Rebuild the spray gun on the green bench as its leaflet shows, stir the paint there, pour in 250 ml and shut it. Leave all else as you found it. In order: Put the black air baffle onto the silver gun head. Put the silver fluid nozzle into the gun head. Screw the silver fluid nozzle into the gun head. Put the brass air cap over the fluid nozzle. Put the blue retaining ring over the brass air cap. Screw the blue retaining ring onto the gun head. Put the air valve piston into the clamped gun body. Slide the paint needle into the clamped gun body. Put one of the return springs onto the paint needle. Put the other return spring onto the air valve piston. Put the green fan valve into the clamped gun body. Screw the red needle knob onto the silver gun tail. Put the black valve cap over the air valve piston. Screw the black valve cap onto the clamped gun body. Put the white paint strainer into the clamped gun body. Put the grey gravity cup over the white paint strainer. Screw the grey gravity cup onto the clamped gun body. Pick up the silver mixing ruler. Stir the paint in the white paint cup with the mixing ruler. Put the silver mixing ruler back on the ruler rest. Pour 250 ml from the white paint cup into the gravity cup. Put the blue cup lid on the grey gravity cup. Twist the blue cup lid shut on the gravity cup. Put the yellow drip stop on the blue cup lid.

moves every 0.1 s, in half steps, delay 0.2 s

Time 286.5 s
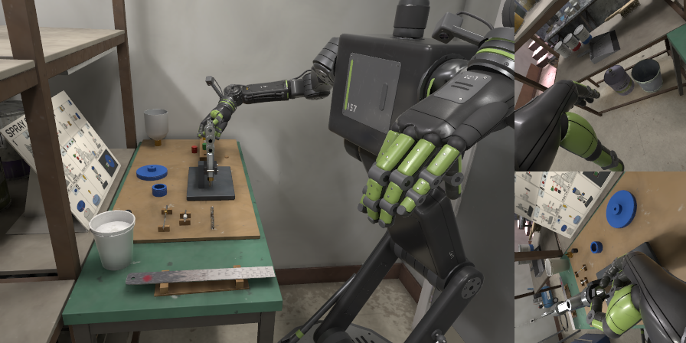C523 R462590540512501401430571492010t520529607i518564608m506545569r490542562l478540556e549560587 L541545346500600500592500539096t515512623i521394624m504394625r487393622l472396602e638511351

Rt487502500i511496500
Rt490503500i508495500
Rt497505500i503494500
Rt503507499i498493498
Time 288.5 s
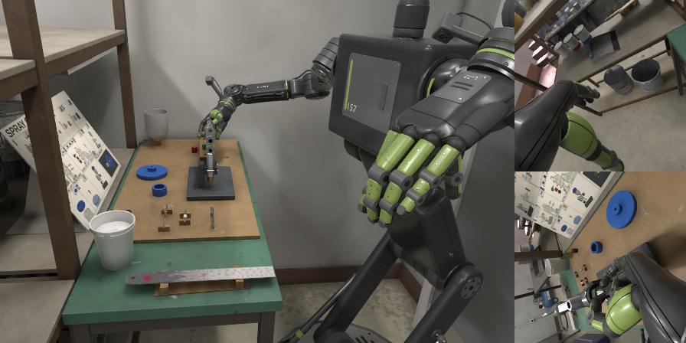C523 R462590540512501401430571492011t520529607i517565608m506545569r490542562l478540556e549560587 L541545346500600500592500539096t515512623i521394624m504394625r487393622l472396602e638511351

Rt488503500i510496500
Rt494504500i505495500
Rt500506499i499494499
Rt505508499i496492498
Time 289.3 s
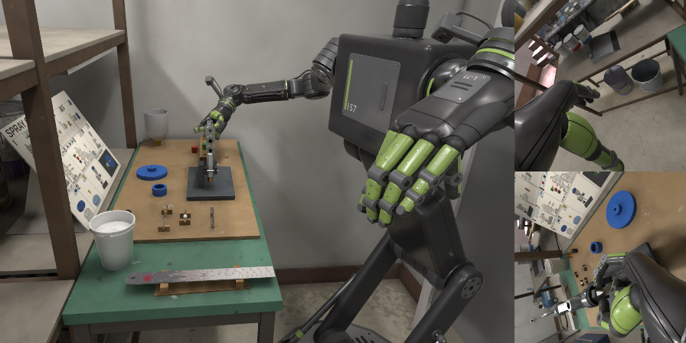C523 R462590541512501401430571492002t508534607i528558608m506545569r490542562l478540556e549560587 L541545346500600500592500539096t515512623i521394624m504394625r487393622l472396602e638511351

Rt507504497i494495496
Rt508504497i494495496
Rt508505497i495494496
Rt507505497i496493497
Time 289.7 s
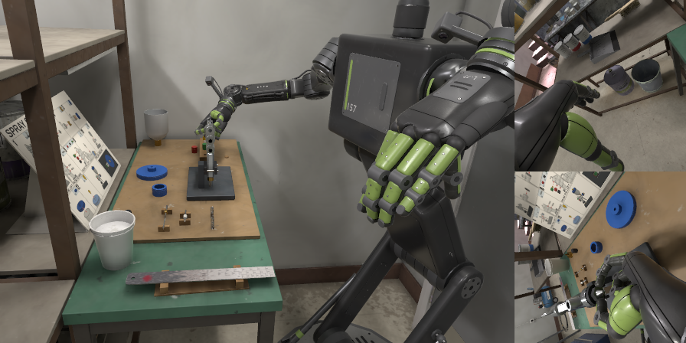C523 R462590541512501401430571492005t511533608i525560609m506545569r490542562l478540556e549560587 L541545346500600500592500539096t515512623i521394624m504394625r487393622l472396602e638511351

Ri498493497
Rt503499499i499499499
Rt502499499i500502499
Rt502497499i500505499
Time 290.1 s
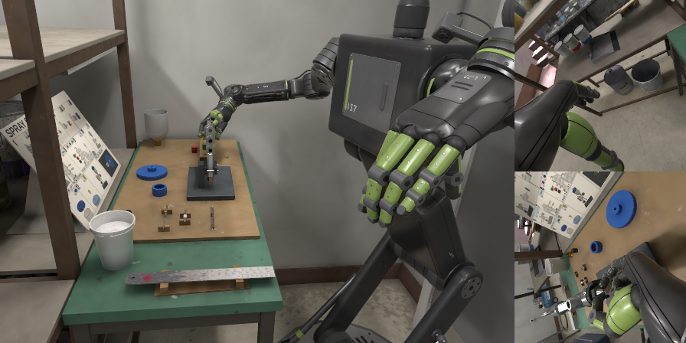C523 R462590540512501401430571492006t518531607i518561609m506545569r490542562l478540556e549560587 L541545346500600500592500539096t515512623i521394624m504394625r487393622l472396602e638511351

Rt500498500
Rt494499500i504502500
Rt489501500i509498500
Rt487502500i511496500
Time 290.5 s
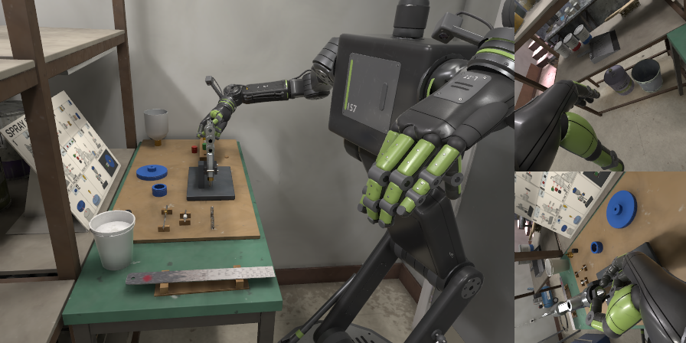C523 R462589540512501401430571492011t519529607i518565608m506545569r490542562l478540556e549560587 L541545346500600500592500539096t515512623i521394624m504394625r487393622l472396602e638511351

Rt492503500i507495500
Rt498505499i501494499
Rt504507499i497493498
Rt505508499i495492498
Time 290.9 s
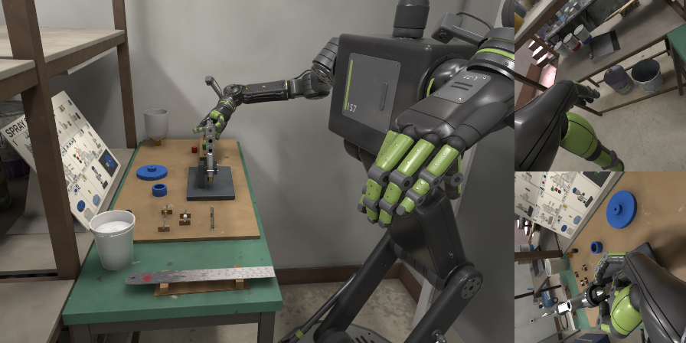C523 R462590540512501401430571492008t506530607i529562608m506545569r490542562l478540556e549560587 L541545346500600500592500539096t515512623i521394624m504394625r487393622l472396602e638511351

Rt505505499i496494498
Rt506505498
Rt507504498i496495497
R500498496t507505498i495495497
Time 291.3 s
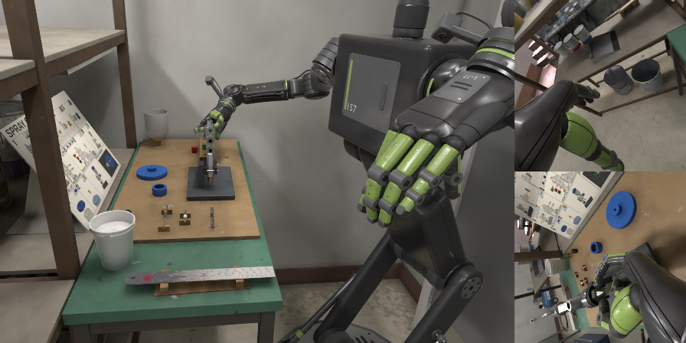C523 R462590541512501401430571492003t508534607i527559609m506545569r490542562l478540556e549560587 L541545346500600500592500539096t515512623i521394624m504394625r487393622l472396602e638511351

Rt508505497i495495496
Rt508505497i495494496
Rt507505496i495494496
Rt506505497
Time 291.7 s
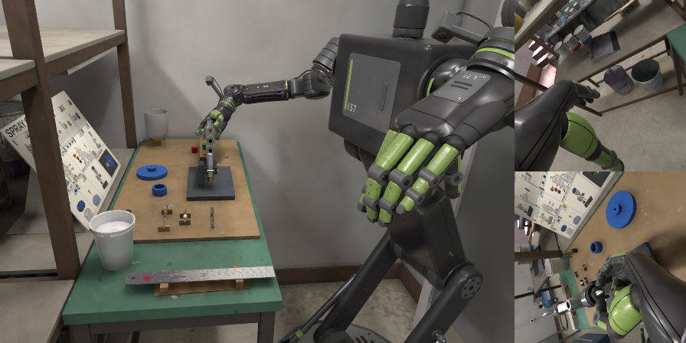C523 R462590541512501401430571492006t513532608i523561609m506545569r490542562l478540556e549560587 L541545347500600500592500539096t515512623i521394624m504394625r487393622l472396602e638511351

Rt505506497
Rt502499500i499501500
Rt502498500i500504500
Rt501497500
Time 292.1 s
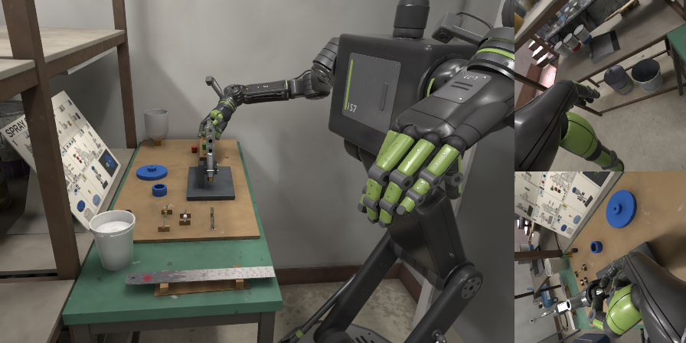C523 R462590540512501401430571492006t519531607i518561608m506545569r490542562l478540556e549560587 L541545346500600500592500539096t515512623i521394624m504394625r487393622l472396602e638511351

Rt497498499i503503499
Rt491500500i507500500
Rt488502500i511497500
Rt489503500i509496500
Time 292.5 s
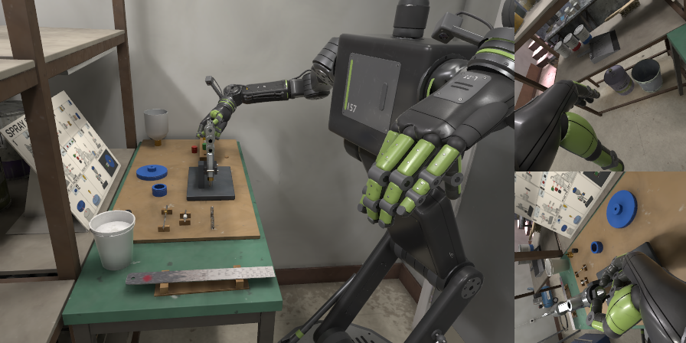C523 R462590540512501401430571492011t519529607i519565608m506545569r490542562l478540556e549560587 L541545346500600500592500539096t515512623i521394624m504394625r487393622l472396602e638511351

Rt495504499i504495499
Rt501506499i498493498
Rt505508499i495492498
Rt506506499
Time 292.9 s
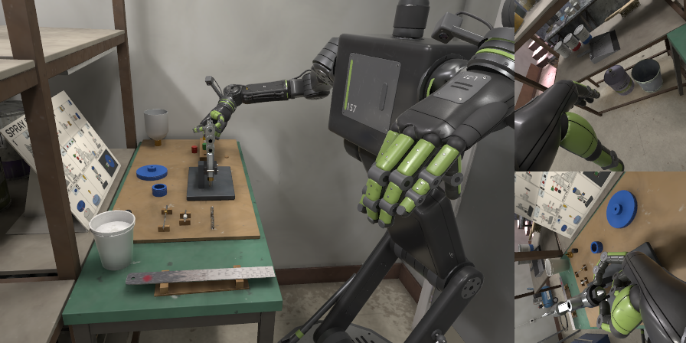C523 R462590540512501401430571492005t506532606i530560607m506545569r490542562l478540556e549560587 L541545346500600500592500539096t515512623i521394624m504394625r487393622l472396602e638511351

hold
Rt506504498i496495497
Rt507504498i495495497
Rt508504498i495495497
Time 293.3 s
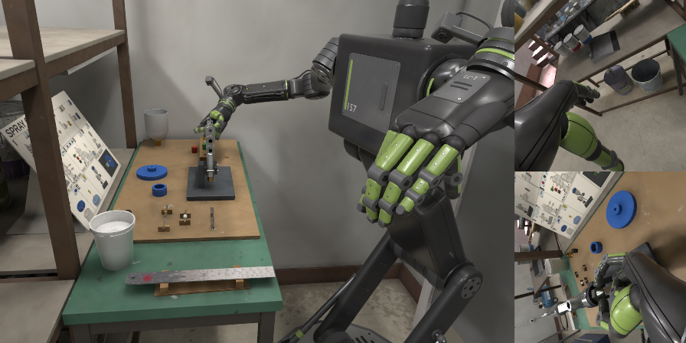C523 R462590540512501401430571492003t508534607i527559608m506545569r490542562l478540556e549560587 L541545346500600500592500539096t515512623i521394624m504394625r487393622l472396602e638511351

Rt508505497i495495497
Rt507505496i495494496
Rt506506496
Rt505506497i498493497
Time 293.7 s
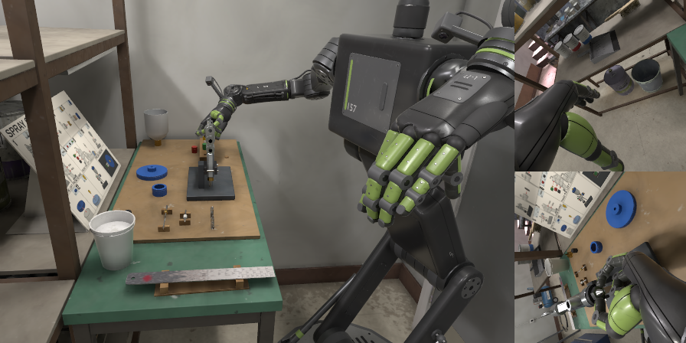C523 R462590540512501401430571492006t514532608i522561609m506545569r490542562l478540556e549560587 L541545346500600500592500539096t515512623i521394624m504394625r487393622l472396602e638511351

Rt503499499i499499499
Rt503498500i500502500
Rt503497500i500504500
Rt499498500i501503500
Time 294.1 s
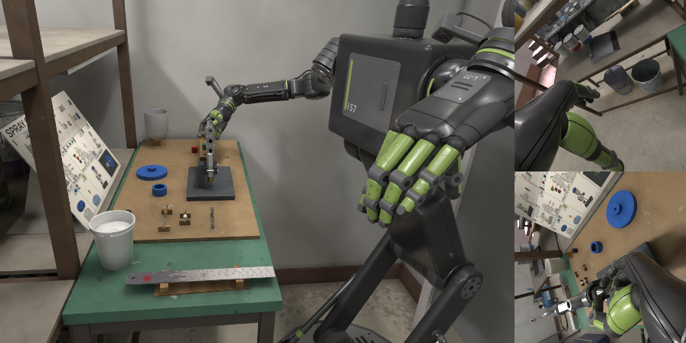C523 R462590540512501401430571492007t518531607i518562608m506545569r490542562l478540556e549560587 L541545346500600500592500539096t515512623i521394624m504394625r487393622l472396602e638511351

Rt493499499i505501499
Rt489501500i510498500
Rt488503500i510496500
Rt493504500i506496500
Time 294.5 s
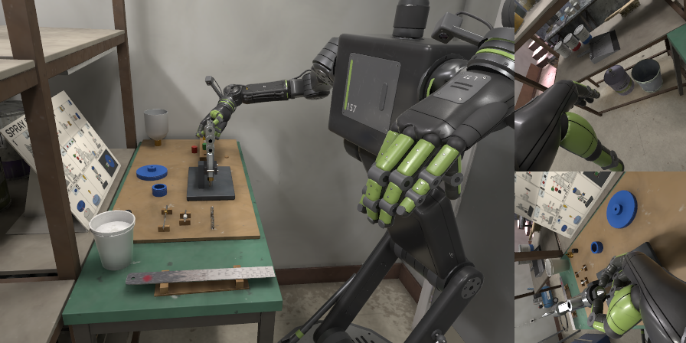C523 R462589540512501401430571492011t515528607i521565608m506545569r490542562l478540556e549560587 L541545346500600500592500539096t515512623i521394624m504394625r487393622l472396602e638511351

Rt499505499i500494498
Rt504507499i497493498
Rt505508499i496492498
Rt505506499i496494498
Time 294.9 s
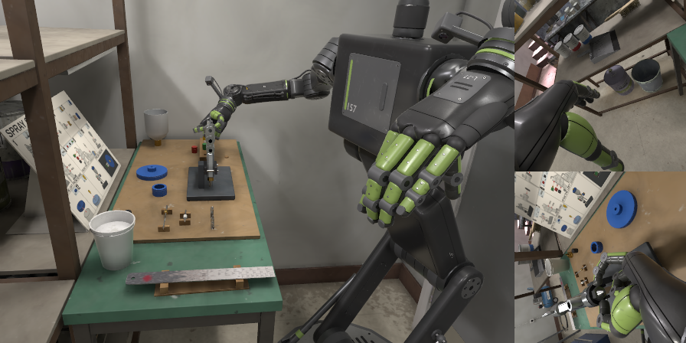C523 R462590540512501401430571492005t507532607i529560608m506545569r490542562l478540556e549560587 L541545346500600500592500539096t515512623i521394624m504394625r487393622l472396602e638511351

Rt505505498i495495497
Rt507504497
Ri495495497
Rt508504497i495495497
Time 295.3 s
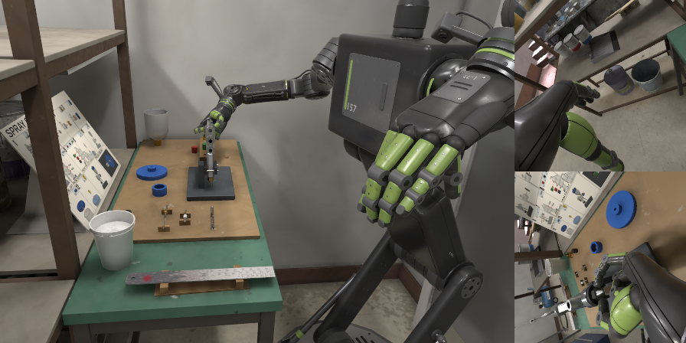C523 R462590540512501401431571492003t509533608i527559609m506545569r490542562l478540556e549560587 L541545346500600500592500539096t515512623i521394624m504394625r487393622l472396602e638511351

Rt509504497i495495497
Rt509504497i496495497
Rt508505497
Rt507505497
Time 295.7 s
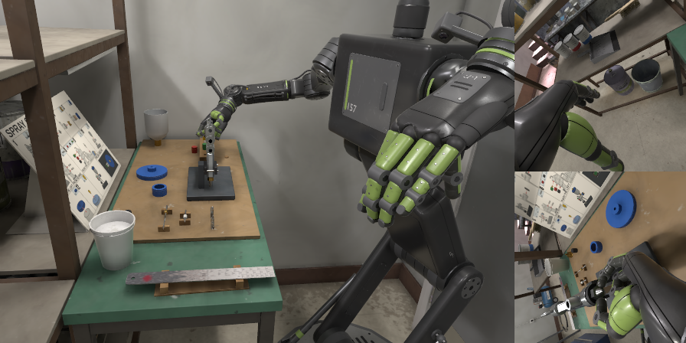C523 R462590540512501401431571492005t513533607i521561609m506545569r490542562l478540556e549560587 L541545346500600500592500539096t515512623i521394624m504394625r487393622l472396602e638511351

Rt505498500i499501500
Rt505496500i499504500
Rt502497500
Rt496498500i503503500
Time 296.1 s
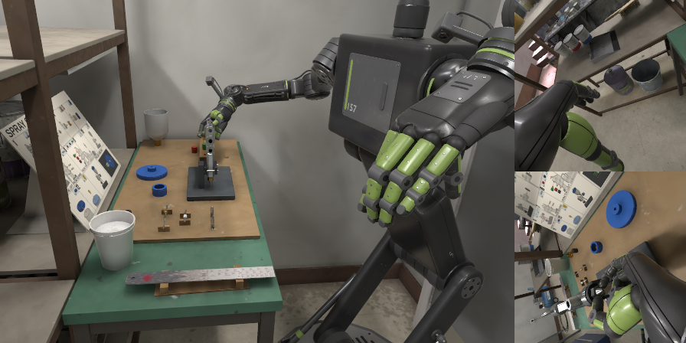C523 R462590540512501401430571492007t519531607i518562608m506545569r490542562l478540556e549560587 L541545346500600500592500539096t515512623i521394624m504394625r487393622l472396602e638511351

Rt490500500i508500500
Rt487502500i511497499
Rt490503500i508495499
Rt497505500i503494499
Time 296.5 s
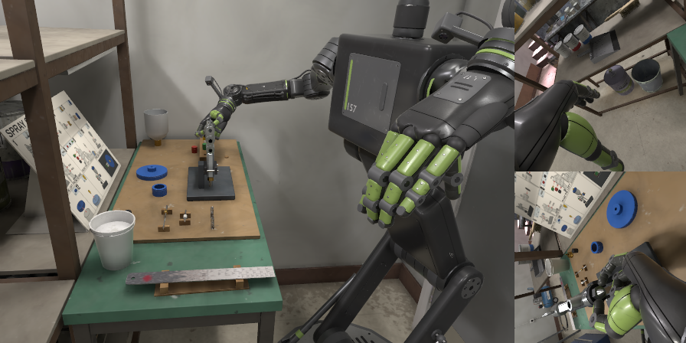C523 R462590540512501401430571492011t513529607i524565608m506545569r490542562l478540556e549560587 L541545346500600500592500539096t515512623i521394624m504394625r487393622l472396602e638511351

Rt503507499i498493499
Rt505508498i495492498
Rt505505499
Rt505504498
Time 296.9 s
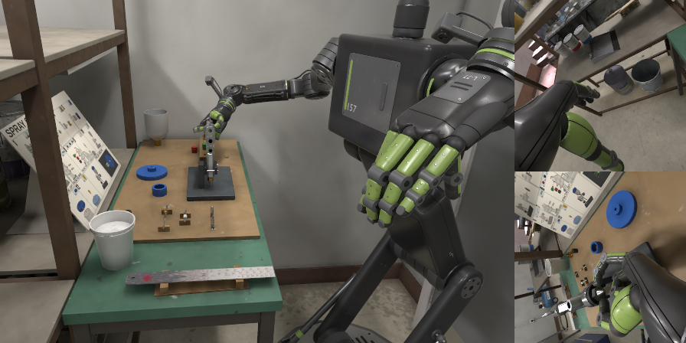C523 R462590540512501401430571492002t508534607i529559608m506545569r490542562l478540556e549560587 L541545346500600500592500539096t515512623i521394624m504394625r487393622l472396602e638511351

Rt506504498i495494497
Rt507503498i495495497
Rt508503498i494495497
Rt509504497i495495496
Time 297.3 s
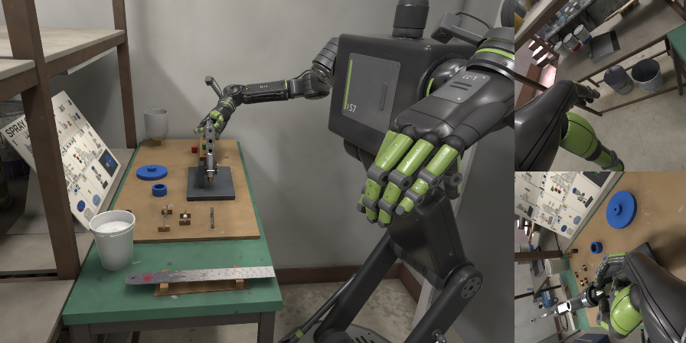C523 R462590540512501401430571492003t508534607i526560609m506545569r490542562l478540556e549560587 L541545346500600500592500539096t515512623i521394624m504394625r487393622l472396602e638511351

Rt509504497i496494496
Rt509504498i497495497
Rt509504498
Rt507503498i500496498
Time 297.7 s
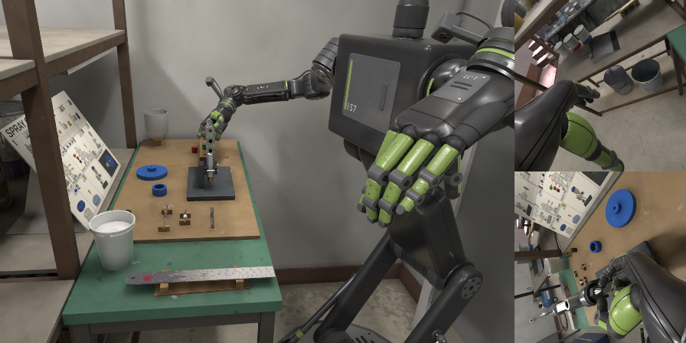C523 R463590540513501401431572492003t512534606i520560608m506545569r490542562l478540556e549560587 L541545346500600500592500539096t515512623i521394624m504394625r487393622l472396602e638511351

Rt507500499i500500499
Rt507496500i500505500
Rt506495500i499505500
hold
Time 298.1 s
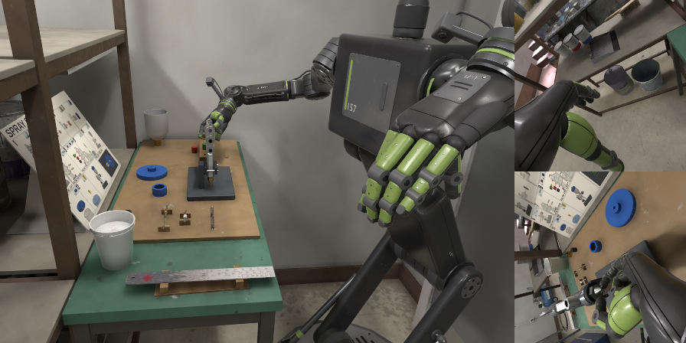C523 R463590540513501401431572492004t514533607i518560608m506545569r490542562l478540556e549560587 L541545346500600500592500539096t515512623i521394624m504394625r487393622l472396602e638511351

hold
Rt499499500i500501500
hold
Rm500500501
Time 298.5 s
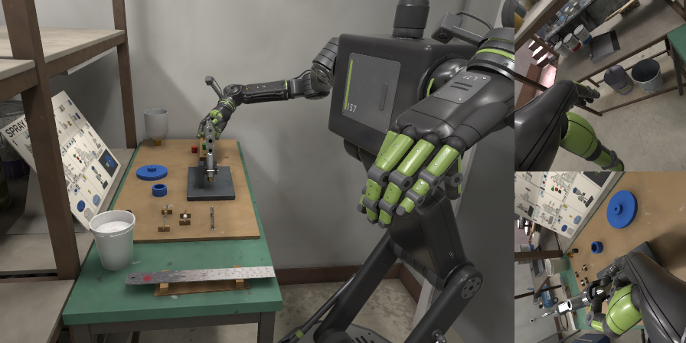C523 R462590540512501401430571492012t519528606i517566608m506545569r490542562l478540556e549560587 L541545346500600500592500539096t515512623i521394624m504394625r487393622l472396602e638511351

Rt499499500i500501500m500499504r500500502l500499502
Rt499499500m500499505l501498503
Rt499505500i501495500r500498504l501499503
Rm500500501
hold
Rt500498500i500499500
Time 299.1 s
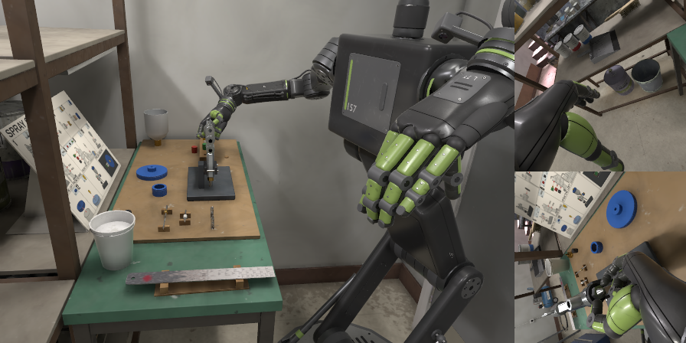C523 R462590540512501401430571492011t518528607i518566608m506543574r490542564l479539559e549560587 L541545346500600500592500539096t515512623i521394624m504394625r487393622l472396602e638511351

Rt501505496i501493496m500500499r500500499l500500499
Rt501514492i502485491m500500497r500500497l500500497
Rt502520489i504481488
Ri504482489m500500497r500500497l501500497
Rt502521489i504480488m500500497r500500497
Rm500500497l501501498
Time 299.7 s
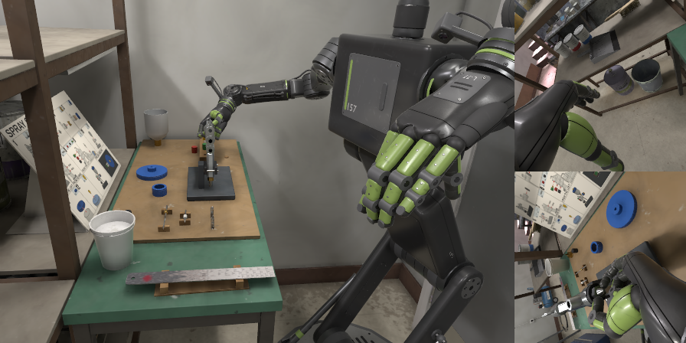C523 R462590540512501401431572492006t518531606i518561607m506544572r490540563l479539557e549560587 L541545346500600500592500539096t515512623i521394624m504394625r487393622l472396602e638511351

R499498497501500498500m500500497r500500497l500501498
R499498497502500492500
R499498497503500486500m500500497r500501497l500500498
R499498497502500483500
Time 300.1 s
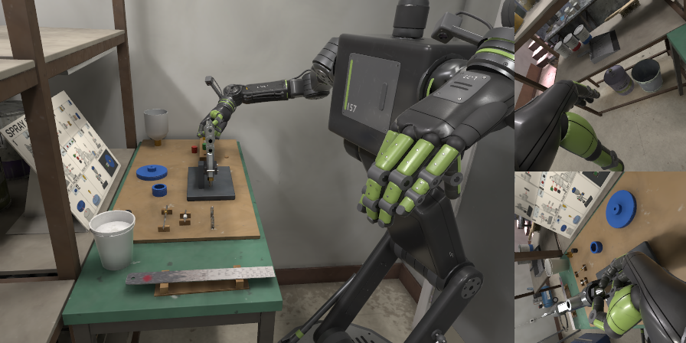C523 R462590540512501401431572492006t517532606i519561608m506544568r490540561l479540555e549559587 L541545346500600500592500539096t515512623i521394624m504394625r487393622l472396602e638511351

R502498496503500481500m500500497r500501498l500501498
R502498496503500481500
R502500496503500481500
R502500496503500481500t505520488i503480487m500501499r499501499l500501499
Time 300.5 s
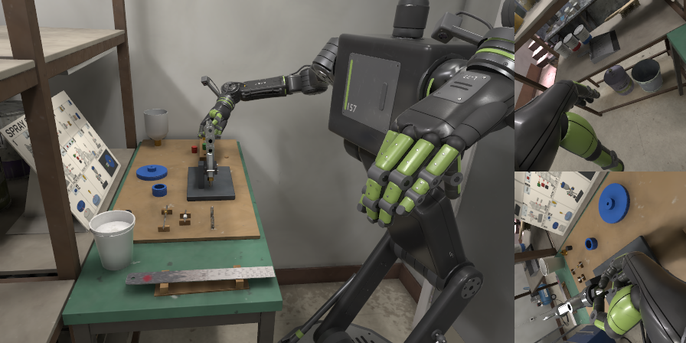C523 R462589540512501401440580494005t516532607i519561608m506544565r490541558l479540552e546556588 L541545346500600500592500539096t515512623i521394624m504394625r487393622l472396602e638511351

R502500496504500482500
R502500496503500486500
R502500496503498490500
R502500496502498492500
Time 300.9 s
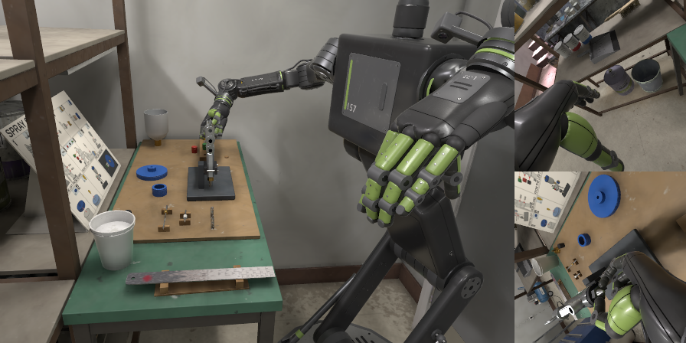C523 R462589540512501401450586495006t515532607i519561608m506544563r490542556l478542551e544551589 L541545346500600500592500539096t515512623i521394624m504394625r487393622l472396602e638511351

R499498497500500500500
hold
hold
hold
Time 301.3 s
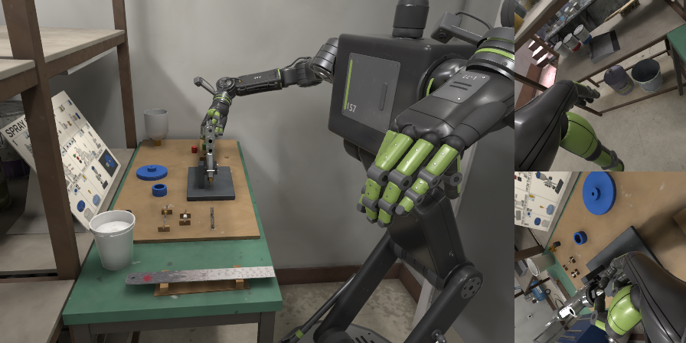C523 R462589540513502401455589496006t515532607i519561608m506545563r490542556l478542551e542550590 L541545346500600500592500539096t515512623i521394624m504394625r487393622l472396602e638511351

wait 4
Rt507521487r500501499
hold
hold
hold
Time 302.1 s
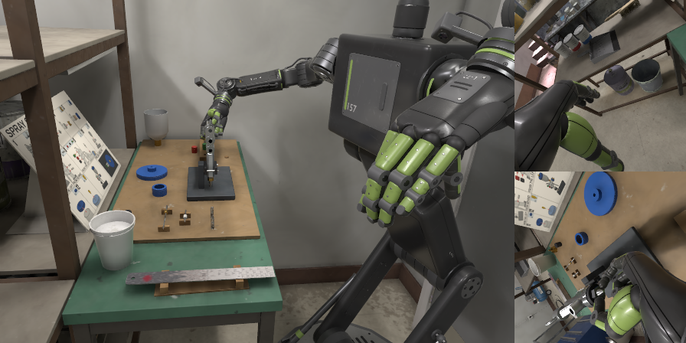C523 R462589540513502401454589496006t515532607i519561608m506545563r490542556l478542551e543550590 L541545346500600500592500539096t515512623i521394624m504394625r487393622l472396602e638511351

hold
hold
hold
hold
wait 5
